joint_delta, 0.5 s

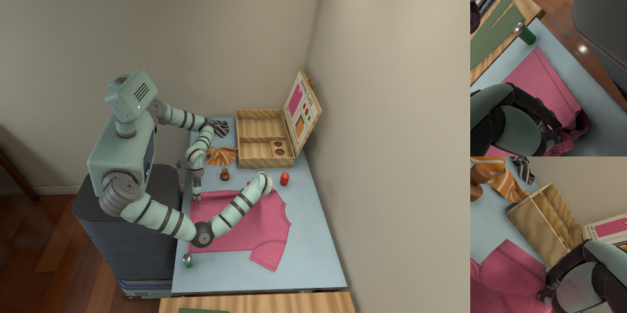R joints 60 20 -29 77 92 -80 -26, 579 18 94, 19 18 -96, 7 98 20, 0, tips 9 37 102, 14 48 104, 3 49 105. L joints 58 33 -66 132 78 -93 48, 284 -15 51, -3 14 -99, -16 98 14, 0, tips 12 -37 102, 18 -47 104, 3 -47 104. Torso joints 207. Base. Camera 421 -772 1042, 3 72 -70, 100 -2 2

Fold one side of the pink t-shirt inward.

R490511510503522495480500t506521489i502484493m501492496 L514490493488515492498500t504480489i498515493m500508496 B500500500
